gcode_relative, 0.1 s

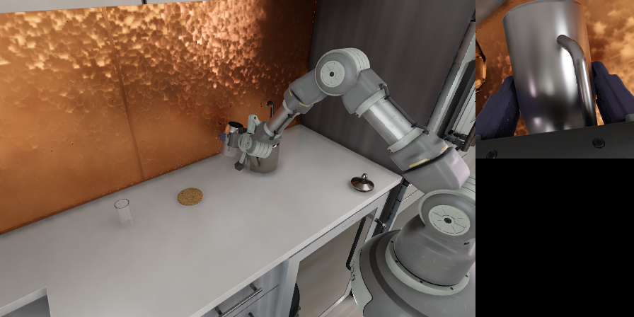R 576 -446 203, 52 -77 -37, 85 44 29, 73. Camera 400 489 751, 14 -82 -56, -99 -17 0

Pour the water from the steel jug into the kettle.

G91 G1 X-5.6 Y-16.8 Z3.2 A1.9 B-2.8 C-0.1 S62.8
